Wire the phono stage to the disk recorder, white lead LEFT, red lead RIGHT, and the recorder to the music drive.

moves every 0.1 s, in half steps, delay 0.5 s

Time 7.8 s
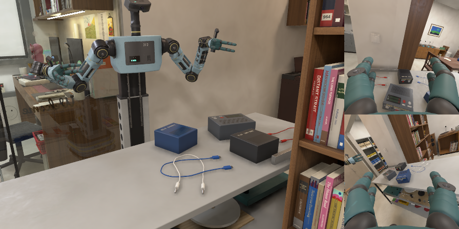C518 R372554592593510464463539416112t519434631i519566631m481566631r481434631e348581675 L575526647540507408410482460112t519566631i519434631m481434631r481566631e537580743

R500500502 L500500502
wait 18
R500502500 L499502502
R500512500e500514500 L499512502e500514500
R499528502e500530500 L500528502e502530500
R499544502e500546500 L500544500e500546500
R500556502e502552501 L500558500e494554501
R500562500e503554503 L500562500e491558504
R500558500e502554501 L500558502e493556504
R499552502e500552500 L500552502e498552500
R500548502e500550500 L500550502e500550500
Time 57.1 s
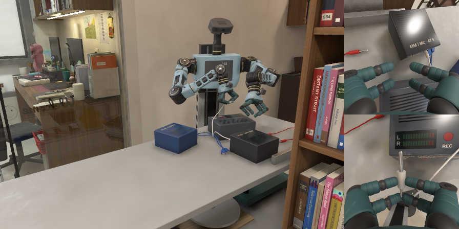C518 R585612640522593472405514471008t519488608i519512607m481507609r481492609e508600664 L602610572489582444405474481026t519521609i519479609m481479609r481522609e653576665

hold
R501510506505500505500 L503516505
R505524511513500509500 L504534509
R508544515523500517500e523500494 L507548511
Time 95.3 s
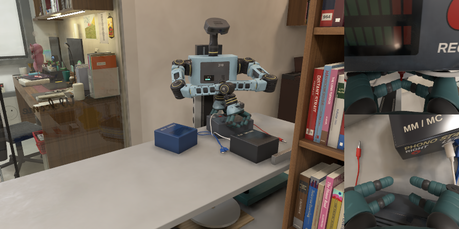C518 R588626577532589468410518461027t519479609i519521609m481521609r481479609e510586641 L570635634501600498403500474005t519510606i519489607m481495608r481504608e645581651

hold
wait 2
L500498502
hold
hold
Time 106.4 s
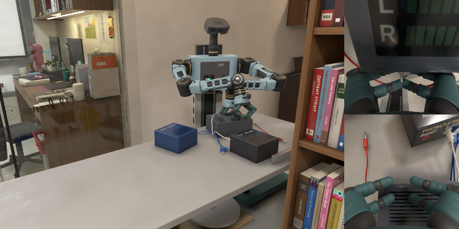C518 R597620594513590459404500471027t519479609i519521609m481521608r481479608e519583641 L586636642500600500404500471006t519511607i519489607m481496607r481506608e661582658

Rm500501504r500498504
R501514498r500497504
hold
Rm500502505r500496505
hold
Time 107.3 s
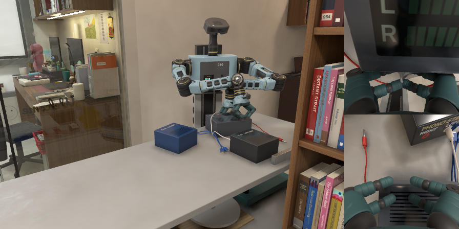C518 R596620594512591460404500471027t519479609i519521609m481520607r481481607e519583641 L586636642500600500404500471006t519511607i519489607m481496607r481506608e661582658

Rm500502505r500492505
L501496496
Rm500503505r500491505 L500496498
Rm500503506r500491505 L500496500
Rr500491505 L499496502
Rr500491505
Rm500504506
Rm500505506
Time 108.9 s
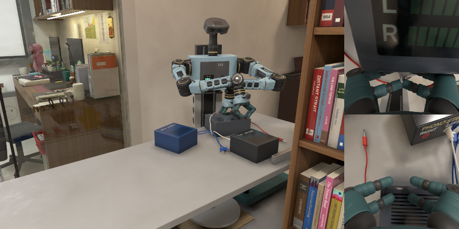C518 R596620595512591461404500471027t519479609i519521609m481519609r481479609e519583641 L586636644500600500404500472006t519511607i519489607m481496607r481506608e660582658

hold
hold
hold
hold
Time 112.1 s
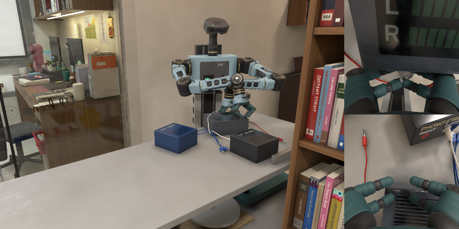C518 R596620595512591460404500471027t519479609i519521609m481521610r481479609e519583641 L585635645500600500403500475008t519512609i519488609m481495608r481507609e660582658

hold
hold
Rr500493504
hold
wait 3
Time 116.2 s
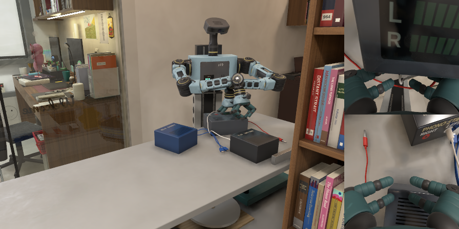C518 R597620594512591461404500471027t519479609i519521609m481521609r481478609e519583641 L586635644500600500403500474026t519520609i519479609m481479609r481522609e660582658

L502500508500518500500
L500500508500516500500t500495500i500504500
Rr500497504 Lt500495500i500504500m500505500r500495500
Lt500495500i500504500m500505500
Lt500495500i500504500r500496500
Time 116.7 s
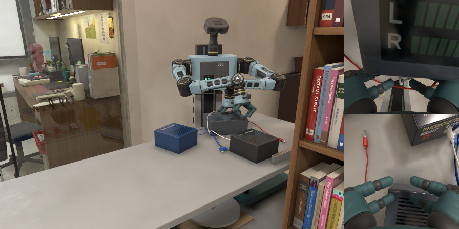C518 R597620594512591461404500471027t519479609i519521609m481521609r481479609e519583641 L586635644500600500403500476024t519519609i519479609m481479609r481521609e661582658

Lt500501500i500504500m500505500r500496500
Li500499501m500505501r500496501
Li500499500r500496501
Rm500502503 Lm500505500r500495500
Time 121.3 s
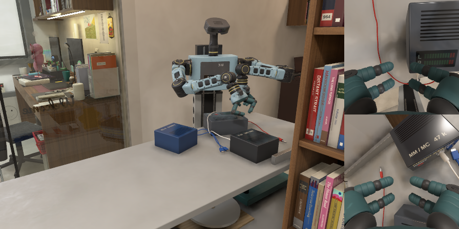C518 R595608573541580456409539487027t519479609i519521609m481521609r481479609e512584641 L604613630502599485401500488027t519521609i519479609m481479609r481521609e674570664

R492498469502506481500 L587494417478506495500
R494498475500506484500 L585494420478506495500
R495498481501504487500 L572494431480504495500
R497500486502502489500 L557494445484504494500
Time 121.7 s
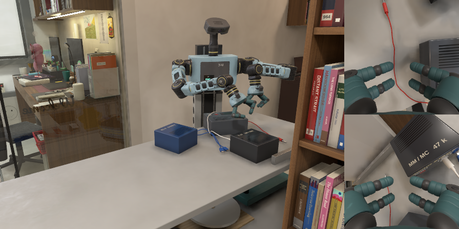C518 R594607565551574456416554493027t519479609i519521609m481521609r481479609e513586641 L622611613504596471400502492027t519521609i519479609m481479609r481521609e683569673

R498500490500502492500 L539496464488502495500
R496498493501502494500 L525498475491502498500
L512498489
L505498495
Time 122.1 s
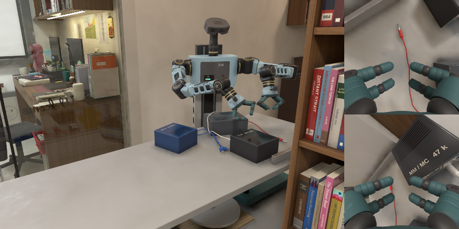C518 R593607559557568455422563497027t519479609i519521609m481521609r481479609e514586642 L638610598505591459400504496027t519521609i519479609m481479609r481521609e686569678

hold
L499500502500500498500
L497500503
hold
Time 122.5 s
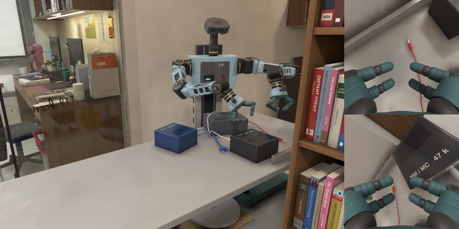C518 R593607556560566455425567498027t519479609i519521609m481521609r481479609e514586642 L645610591506588454400506497027t519521609i519479609m481479609r481521609e686569679

hold
B503494504
B507484512
B513472522
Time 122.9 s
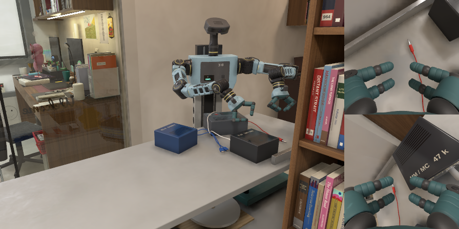C518 R593607556560566455426567498027t519479609i519521609m481521609r481479609e514586642 L646610591506588453400506497027t519521609i519479609m481479609r481521609e686569679

B518462529
B522453535
B526447541
B528443545
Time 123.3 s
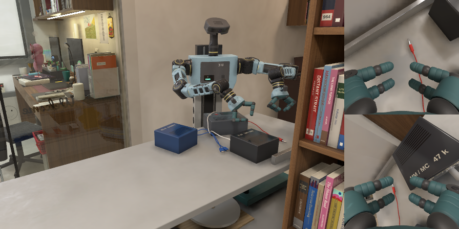C518 R594607556560566455425567498027t519479609i519521609m481521609r481479609e513586639 L646610591507588453400506497027t519521609i519479609m481479609r481521609e684569679

B529441546
B529441545
B528444543
B525449540
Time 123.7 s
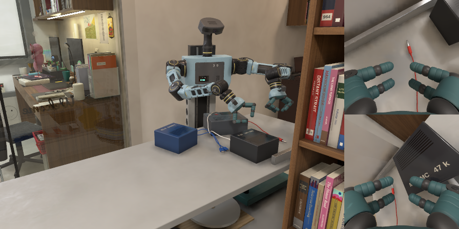C518 R592607549564566461426567491027t519479609i519521609m481521609r481479609e504586623 L641610588511588454401506488027t519521609i519479609m481479609r481521609e671569680

B521456534
B517465527
B512475519
B506487511
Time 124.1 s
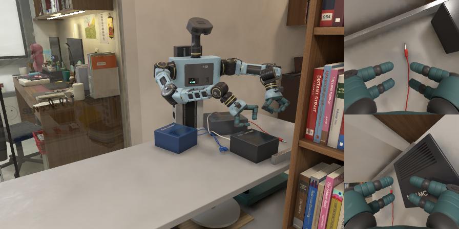C518 R593607540568566469428567482027t519479609i519521609m481521609r481479609e498586607 L637610585517588455403506476027t519521609i519479609m481479609r481521609e657569680

hold
hold
hold
R498500500
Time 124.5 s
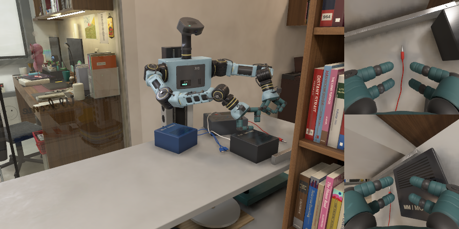C518 R593607532572566476430567475027t519479609i519521609m481521609r481479609e492586586 L632610581522588458406506465027t519521609i519479609m481479609r481521609e642569678

hold
hold
hold
hold
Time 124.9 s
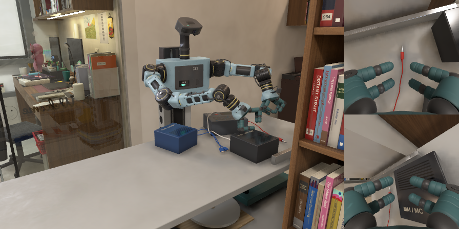C518 R595607532572566477430567474027t519479609i519521609m481521609r481479609e492586586 L633610582522588458407506464027t519521609i519479609m481479609r481521609e642569678

hold
hold
Rt500502507i500492505m500492505r500508505
Rt500513510
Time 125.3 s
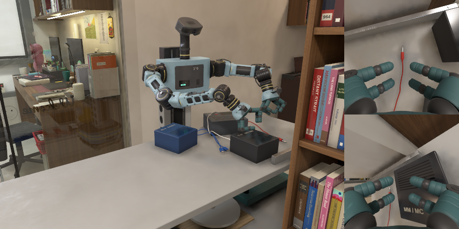C518 R594607531572566477430567474027t519479609i519521609m481521609r481479609e492586586 L633610581522588458407506464027t519521609i519479609m481479609r481521609e642569678

Rt500513510i500491505m500491505r500509505
Rt500514508i500491504m500491504r500509504
Rt500510507i500491503m500491503r500509503
Rt500503509i500490503m500490503r500510503
Rt500498507i500490502m500490502r500510502
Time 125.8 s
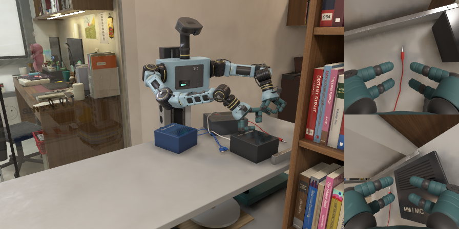C518 R594607531572566477430567474025t519479611i519520610m481520610r481480610e492586586 L633610581522588458407506464027t519521609i519479609m481479609r481521609e642569678

Ri500490502m500490502r500510502
Rt500498502i500493503m500492502r500508502
Ri500497504m500494503r500506503
Ri500500505m500497504r500503504
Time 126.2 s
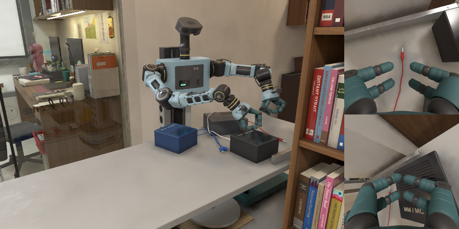C518 R594607531572566477430567474000t519495625i519508617m481508616r481492617e492586586 L633610581522588458407506464027t519521609i519479609m481479609r481521609e642569678

Ri500503506m500499504r500501504
Ri500505506m500501504r500499504
Ri500506506m500502503r500499503 L498500500
Ri500507506m500501502 L500508498505500503500
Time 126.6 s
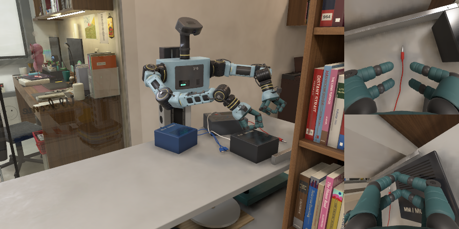C518 R594607531572566477430567474000t519491631i519501620m481506623r481494623e492586586 L633610581522588458407506464027t519521609i519479609m481479609r481521609e642569678

L501518496512500505500
L502532491521500509500
L505544486528500514500
L504554485533500517500
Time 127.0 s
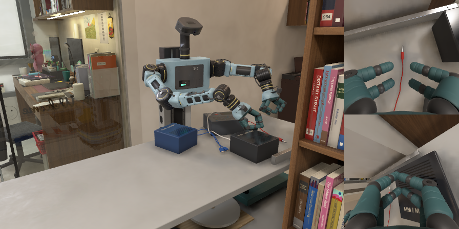C518 R594607531572566477430567474000t519490632i519502626m481507629r481492630e492586586 L633610581522588458407506464027t519521609i519479609m481479609r481521609e642569678

L506558482535498518500
L506562484535498518500
L506564484535500516500
L505570486530500513500
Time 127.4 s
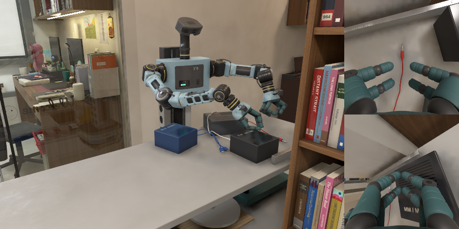C518 R594607531572566477430567474000t519492631i519508631m481508631r481492631e492586586 L633614580518592465407505465027t519521609i519479609m481479609r481521609e640570673

L503574489523500511500
L501568494514500507500
L500558498
L498546500
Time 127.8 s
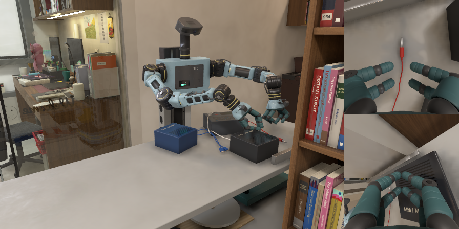C518 R594607531572566477430567474000t519492631i519508631m481508631r481492631e492586586 L635625577507599486406502465027t519521609i519479609m481479609r481521609e634573660

L499536502
L499522502
hold
hold
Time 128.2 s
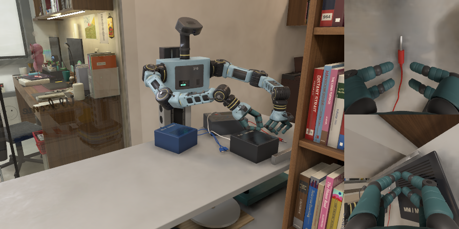C518 R594607531572566477430567474000t519492631i519508631m481508631r481492631e492586586 L635637576500600500406500465027t519521609i519479609m481479609r481521609e629576653

hold
Lt500495500i500505500m500505500r500495500
hold
Lt500495500
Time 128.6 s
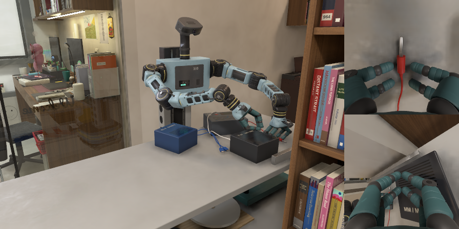C518 R594607531572566477430567474000t519492631i519508631m481508631r481492631e492586586 L635643576500600500406500465026t519521609i519479609m481479609r481521609e627578652

Lt500495501i500504501m500504501r500496501
Lt500496501i500504501m500504501r500496501
Lt500496501i500504501m500504501r500496501
Lt500499500i500500501m500505500r500495500
Lt500501500i500499500m500505500r500495500
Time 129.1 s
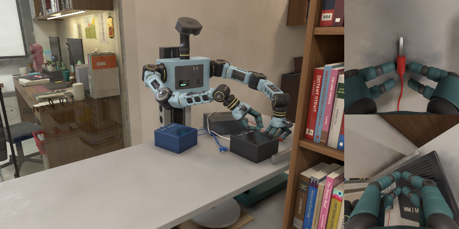C518 R594607531572566477430567474000t519492631i519508631m481508631r481492631e492586586 L635644576500600500406500465018t519517609i519483608m481483608r481517608e627579652

Lm500505500r500495500
Lm500505500r500495500
Lm500505500r500495500
Lm500505500r500495500
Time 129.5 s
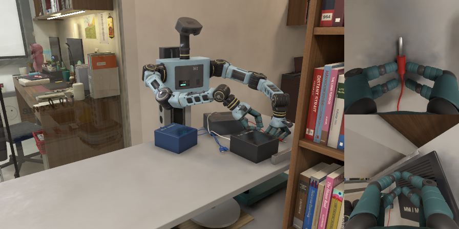C518 R594607531572566477430567474000t519492631i519508631m481508631r481492631e492586586 L635643576500600500406500465011t519513609i519486609m481487609r481514609e627579652

Lm500503500r500499500
Lt500497498i500504498m500503497r500497497
Lt500495497i500508496m500507495r500493495
Lt500493496i500510494m500509493r500490493
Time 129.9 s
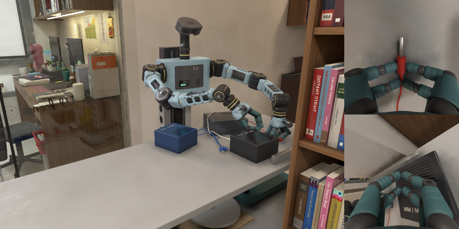C518 R594607531572566477430567474000t519492631i519508631m481508631r481492631e492586586 L635644576500600500406500465012t519513609i519485609m481492609r481509609e627579652

L499492502
R499498502 L497474503
L494450501
R499498502 L486424501498498500500m500509493
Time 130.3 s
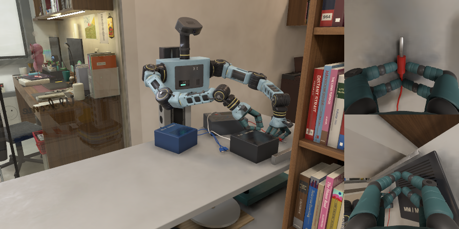C518 R594607531572566477430567474000t519492631i519508631m481508631r481492631e492586586 L635644576500600500406500465010t519512608i519487608m481493609r481508609e627579651

R499498502 L463416501494494499500
L428424501485490499500
R499498502 L395440499480488501500
R499500502 L378450499476486502500
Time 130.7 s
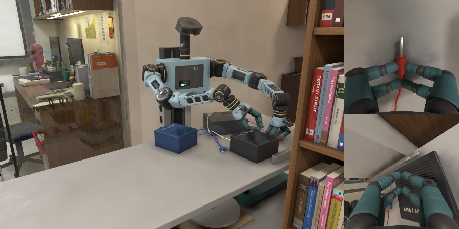C518 R595607531572566477430567474000t519492631i519508631m481508631r481492631e492586586 L635640576500600500406500465008t519512608i519487608m481494609r481507608e628577652

R499500502500498500500 L372456498476484504500
R500500502 L370458499476484504500
L370460499474484504500
L370460499474486504500
